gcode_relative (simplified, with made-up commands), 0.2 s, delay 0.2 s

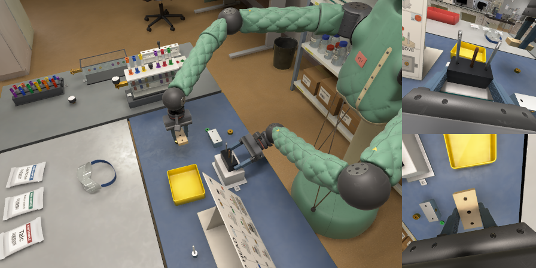R 938 -72 940, -1 0 -100, 100 8 -1, 42. L 754 84 894, 93 7 -36, 8 -100 0, 87. Camera 1017 800 1863, -13 -67 -73, -96 26 -6

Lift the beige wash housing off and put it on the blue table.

T1 G91 G1 X2.0 Y-2.1 Z-40.4 A0.0 B0.0 C0.0 S32.4
T2 G91 G1 X0.0 Y0.0 Z0.0 A0.0 B0.0 C0.0 S78.0
